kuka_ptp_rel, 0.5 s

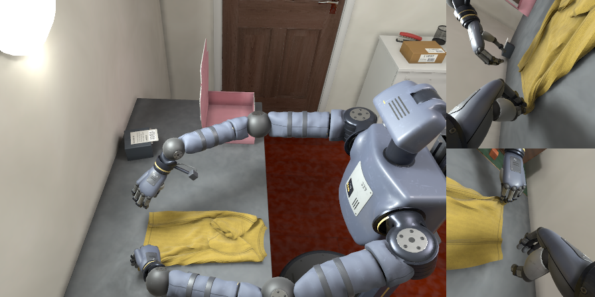R joints 81 14 -76 44 80 -52 -37, 768 -98 901, 25 -18 -95, 55 84 -1, 35, tips 14 22 125, 21 72 126, 4 72 125, -13 72 122, -28 74 109. L joints 70 15 -64 32 107 -52 -93, 762 113 832, 42 -10 -90, -12 98 -17, 0, tips 13 -45 124, 20 -54 127, 4 -49 125, -12 -47 122, -27 -49 109. Torso joints 634. Base. Camera 523 635 1879, -1 -71 -70, -100 0 1

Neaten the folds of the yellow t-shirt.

R: PTP_REL {A1 -1.47, A2 8.52, A3 2.32, A4 8.09, A5 -1.72, A6 0.38, A7 18.56}
L: PTP_REL {A1 0.00, A2 0.00, A3 -0.02, A4 0.04, A5 -0.02, A6 0.02, A7 0.05}
